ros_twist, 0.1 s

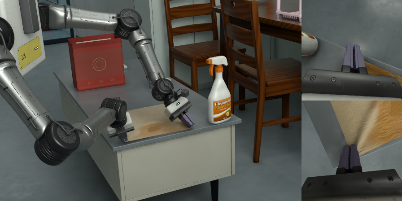R 374 65 29, 2 56 -83, 94 26 21, 2. L 621 181 28, 62 -35 -70, -71 -62 -33, 2. Base. Camera 703 -1496 714, -13 94 -33, 99 11 -7

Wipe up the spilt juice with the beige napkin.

right_twist: {linear: {x: -0.025, y: -0.069, z: -0.005}, angular: {x: 0.00, y: 0.00, z: 0.00}}
right_gripper: {position: 0.004}
left_twist: {linear: {x: -0.057, y: -0.084, z: -0.002}, angular: {x: 0.00, y: 0.00, z: 0.00}}
left_gripper: {position: 0.004}
cmd_vel: {linear: {x: 0.000, y: 0.000}, angular: {z: 0.00}}
